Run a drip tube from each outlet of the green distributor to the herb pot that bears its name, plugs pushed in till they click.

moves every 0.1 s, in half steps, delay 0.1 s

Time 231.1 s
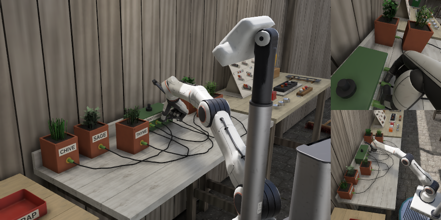C519 R505673703461589522566510575000t520553654i526579658m509563589r486561580l468560572e548613564

R501492495
hold
hold
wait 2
R491494496500504500500
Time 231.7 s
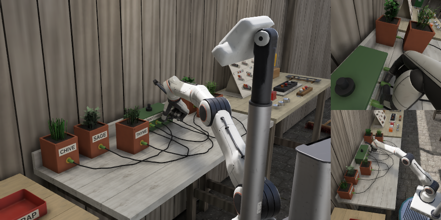C519 R506674703460589521564511576000t521553654i526579657m509563589r486561580l468560572e549612563

R486494497503508501500
R486496497506504506500
R489498497509500511500
R491494501504492502500
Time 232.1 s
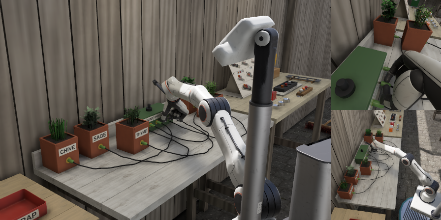C519 R505674703460588523567511574000t521553654i526579657m509563589r486561580l468560572e548611563

R490490503495486491500
R487488501490494487500
R483488499490508487500
R483492494499516498500
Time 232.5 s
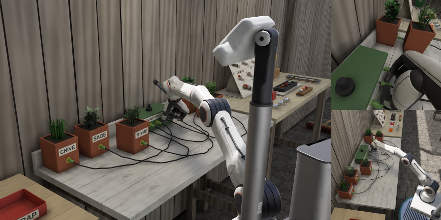C519 R506674703462590519564511576000t521553654i526579657m509563589r486561580l468560572e548614565

R483496494507516508500
R485496498507502508500
R488496500504488502500
R496494500503484501500
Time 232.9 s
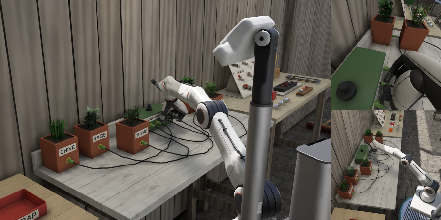C519 R505673703462589524570511570000t520553654i526579658m509563589r486561580l468560572e547614564

R502494496502488499500
R501494495500492500500
hold
hold
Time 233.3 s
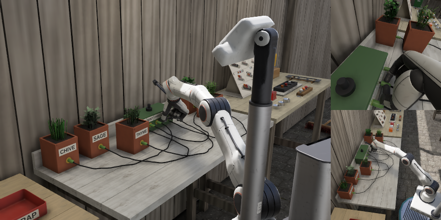C519 R505674703460589521564511576000t521553654i526579658m509563589r486561580l468560572e549612563

R498494497t505519490i505479487
R497494499t502507497i502492496
Rt500499500i500501500
R499496498t500499500
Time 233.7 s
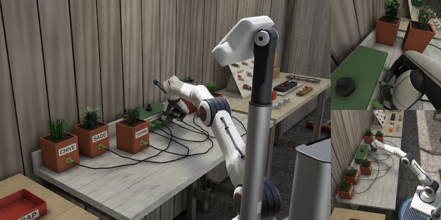C519 R505674703460589520564511576000t521553654i526579658m509563589r486561580l468560572e549612564

R504500495503498501500t500498500i499502500
R512504493503496501500t500497500i499502500
R510502494501496502500t501494500i499507499m500499502r500499502l500499502
R505500497t502492500i499511499m500499508r500500505l500500504
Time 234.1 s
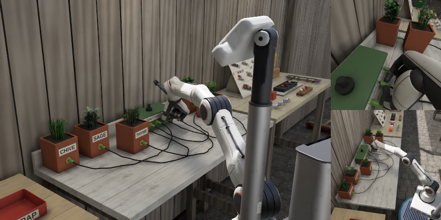C519 R506674702459589521562510577001t521550654i525581658m509563589r486561580l468560572e550610562

Ri498512499m500499508r500499506l501498505
Rt502498500i499511500m500500509r500495506l502497508
Rt501507501i499502502m499500509r500497510l502497508
Rt501509500i500500502
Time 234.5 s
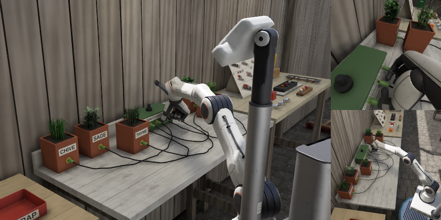C519 R506674702459589521562510578011t523543654i525587654m509562598r486559586l469557579e550609562

Ri500499502
Ri500497502r500500501l500500501
Ri500497501m500500501
Rt500502500i500496501
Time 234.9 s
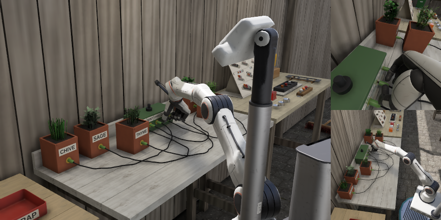C519 R507673702459589521562510578001t524551654i526585656m509562605r486557594l470556584e550609562

Rt500497500i500495500
Ri500495500
Ri501495500
Rt501505498i501496497r500500499l501500499
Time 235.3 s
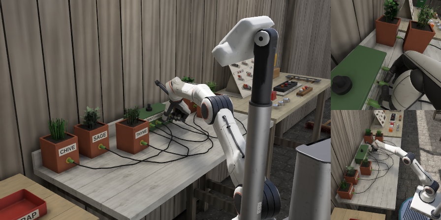C519 R507674702459589521562510578000t524549654i526580657m509561605r486557594l470556585e550609562

Rt502516493i503488492m500500496r500500496l501500497
Rt502521491i503483489l501501496
Rt502518492i503484491m500500495r500500496l501501496
Rt502518491i501483490m500500495r500500496l501501496
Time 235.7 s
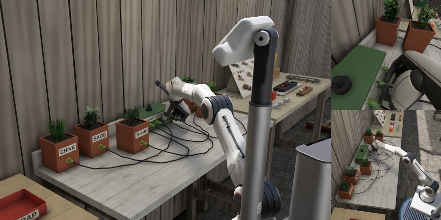C519 R507674702459589521562511578000t525551654i528579657m509562602r486557591l470556582e550609562

Rt503520489i498480487r500500496
Rt504523487i494480486m500500496r500501496l500501497
Rt506525485i498476484m500500496r500501496l500501497
Rt507527483i503475483m500500496r500501496l500501497
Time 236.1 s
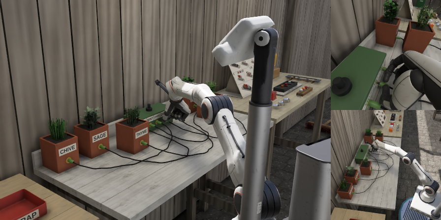C519 R507673703459589521562510578000t522552655i529579656m509562597r486557586l470557577e550609562

Rt505525486i503482490m500500496r500501496l500501497
Rt504521489i503484491m500501497l500501497
Rt504518492i503486493m500502498r499502498l500501499
Rt503517492i502488493r499502500
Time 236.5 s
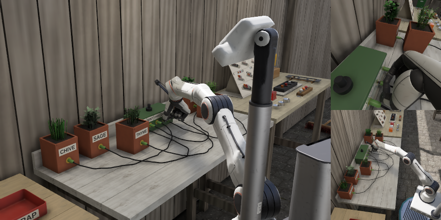C519 R507673702459589521562510578000t524557652i528571653m509562591r486558581l469559573e550609562

R501502497t503510495i501495497m500500503r500500502l501499502
R499498498t501496499i498509501m500499507r500498508l501499505
Rt501486502i497519503m500497509l501498506
Rt501485503i497519504m500497507
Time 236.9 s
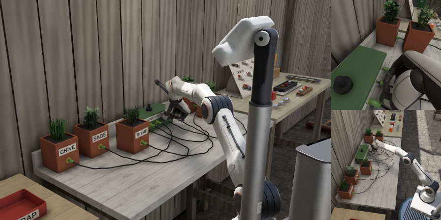C519 R507673702459589521562511578000t524556653i527573653m509563594r486558584l470558576e550609562

Rt500490502i498515503m500498506r500500503l500499502
R502496499m500500503r500500503l500499502
Rm500501503r500500503l500500502
Ri499505502r500500503l500500502
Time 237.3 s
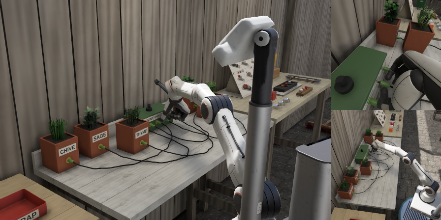C519 R506673702459589521562510578012t524542655i525590656m509560603r486557590l469557580e550609562

R503502501t500501500i499504502m500501502r500500503l500500502
R504508500502500503500m500502502
R509514499504498507500m500501501l501499502
R511520498505498509500i499504502
